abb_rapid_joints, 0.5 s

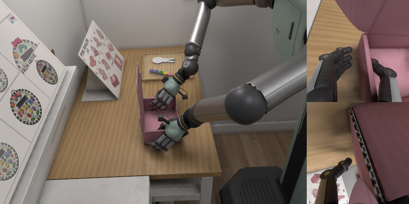R joints 76 43 -119 106 -4 -44 30, 612 -128 40, 71 22 -66, -11 97 21, 30, tips 0 -24 145, 23 26 147, 0 23 147, -23 23 147. L joints 83 34 -128 105 -10 -50 -140, 613 111 35, 73 -15 -67, -11 -99 11, 32, tips 0 26 145, 23 -23 146, 0 -23 147, -23 -23 147. Torso joints 770. Base. Camera 573 989 890, 3 -80 -60, -100 0 -6
T_ROB_R: MoveAbsJ [76.5,42.8,-119.5,106.2,-3.9,-44.4,29.6], vmax, fine, tool0;
T_ROB_R: g_MoveTo 29.9;
T_ROB_R: Set_thumb [0.0,-24.4,145.3];
T_ROB_R: Set_index [23.0,26.1,146.6];
T_ROB_R: Set_middle [0.0,23.2,146.8];
T_ROB_R: Set_ring [-23.0,22.8,146.6];
T_ROB_L: MoveAbsJ [83.3,33.6,-127.9,104.8,-9.5,-50.3,-139.5], vmax, fine, tool0;
T_ROB_L: g_MoveTo 31.6;
T_ROB_L: Set_thumb [0.0,26.4,145.0];
T_ROB_L: Set_index [23.0,-22.6,146.3];
T_ROB_L: Set_middle [0.0,-22.9,146.8];
T_ROB_L: Set_ring [-23.0,-23.1,146.8];
Set_torso [769.8];
Set_base [0.0,0.0,0.0];

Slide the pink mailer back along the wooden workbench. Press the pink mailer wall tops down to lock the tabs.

T_ROB_R: MoveAbsJ [84.4,40.8,-115.5,107.9,-30.2,-38.5,48.7], vmax, fine, tool0;
T_ROB_R: g_MoveTo 30.2;
T_ROB_R: Set_thumb [0.0,-24.9,145.1];
T_ROB_R: Set_index [23.0,22.6,146.6];
T_ROB_R: Set_ring [-23.0,22.6,146.6];
T_ROB_L: MoveAbsJ [84.7,34.8,-119.7,108.7,-28.9,-49.5,-128.3], vmax, fine, tool0;
T_ROB_L: g_MoveTo 29.8;
T_ROB_L: Set_thumb [0.0,24.6,145.0];
T_ROB_L: Set_index [23.0,-22.7,146.2];
T_ROB_L: Set_middle [0.0,-22.8,146.9];
T_ROB_L: Set_ring [-23.0,-22.9,146.9];
Set_base [0.1,-0.1,0.0];
